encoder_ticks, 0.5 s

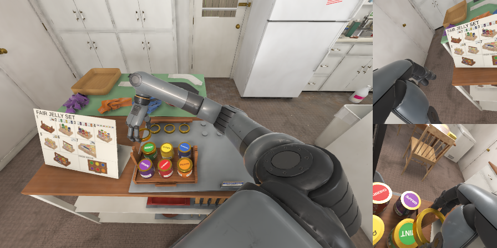R joints 49 39 -34 86 95 -97 -72, 560 -120 210, 1 -1 -100, -47 88 -1, 62, tips 17 7 124, 27 86 125, 6 86 125, -14 43 56. L joints -3 65 43 133 77 -103 25, 416 421 444, 0 0 -100, -100 0 0, 96, tips 17 13 122, 29 -106 123, 6 -107 125, -18 -107 121. Torso joints 736. Base. Head -35 46. Camera 116 -46 692, 57 -40 -72, -57 -82 0
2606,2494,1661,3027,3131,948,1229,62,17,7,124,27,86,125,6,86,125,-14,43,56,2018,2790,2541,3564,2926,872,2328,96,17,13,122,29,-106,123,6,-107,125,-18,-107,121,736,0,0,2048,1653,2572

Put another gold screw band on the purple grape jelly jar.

2786,2500,1353,3079,3308,871,868,47,18,27,122,26,76,125,6,76,123,-13,43,56,2019,2790,2540,3564,2926,872,2328,96,17,13,122,29,-106,123,6,-107,125,-18,-107,121,736,0,0,2048,1654,2572
